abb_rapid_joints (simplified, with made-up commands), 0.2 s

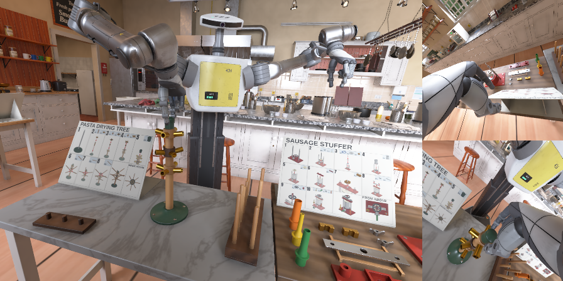R joints 96 75 -105 99 -45 85 55, 478 -274 354, 7 -1 -100, -90 44 -6, 24, tips 14 22 134, 17 79 135, 7 47 80, -11 43 71. L joints 92 122 -74 122 -79 65 -156, 427 421 504, 0 0 -100, -100 0 0, 24, tips 14 -23 134, 17 -78 135, 7 -47 80, -11 -43 71. Torso joints 793. Base. Camera 1129 -312 471, -93 26 -27, 25 97 6
T_ROB_R: MoveAbsJ [95.8,74.6,-105.1,98.8,-44.6,84.9,55.3], v10, fine, tool0;
T_ROB_R: g_MoveTo 24.3;
T_ROB_R: Set_thumb [14.0,22.4,133.8];
T_ROB_R: Set_index [16.7,78.6,135.2];
T_ROB_R: Set_middle [7.0,47.2,80.2];
T_ROB_R: Set_ring [-11.1,43.0,71.2];
T_ROB_L: MoveAbsJ [91.7,121.6,-74.1,122.0,-79.0,64.7,-155.6], v10, fine, tool0;
T_ROB_L: g_MoveTo 23.6;
T_ROB_L: Set_thumb [14.0,-22.7,133.9];
T_ROB_L: Set_index [16.7,-78.1,135.1];
T_ROB_L: Set_middle [6.7,-47.0,80.3];
T_ROB_L: Set_ring [-11.1,-43.2,71.2];
Set_torso [793.3];
Set_base [0.0,0.0,0.0];

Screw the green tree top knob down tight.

T_ROB_R: MoveAbsJ [96.9,69.1,-103.1,98.3,-53.5,95.8,36.7], v150, fine, tool0;
T_ROB_R: g_MoveTo 24.7;
T_ROB_R: Set_thumb [13.7,21.6,133.8];
T_ROB_R: Set_index [16.7,78.5,135.1];
T_ROB_R: Set_middle [7.0,47.2,80.4];
T_ROB_R: Set_ring [-11.1,43.0,71.3];
T_ROB_L: MoveAbsJ [91.7,121.7,-74.2,122.1,-79.0,64.7,-155.6], v10, fine, tool0;
T_ROB_L: g_MoveTo 24.0;
T_ROB_L: Set_thumb [14.0,-22.6,134.3];
T_ROB_L: Set_index [16.1,-78.6,135.3];
T_ROB_L: Set_middle [6.6,-47.3,80.6];
T_ROB_L: Set_ring [-11.2,-43.2,71.3];
Set_base [0.0,0.1,0.0];
